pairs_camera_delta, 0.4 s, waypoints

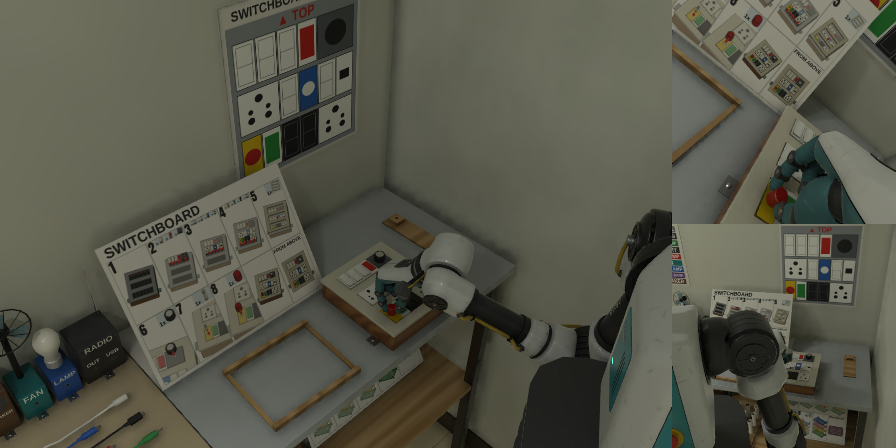R 114 167 1349, -2 77 63, -71 -46 54, 0, tips 7 36 125, 24 56 125, 6 45 69, -10 41 62, -22 41 56. Base. Camera 1051, 0 -78 -63

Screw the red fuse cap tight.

position x=+0 y=+0 z=+0 thumb thumb_x=+12 thumb_y=+13 thumb_z=-6 index index_x=-5 index_y=-11 index_z=-6 middle middle_x=+0 middle_y=+0 middle_z=+0 ring ring_x=+0 ring_y=+0 ring_z=+0 little little_x=+0 little_y=+0 little_z=+0 | base forward=+0 left=+0 turn_left=+0.0
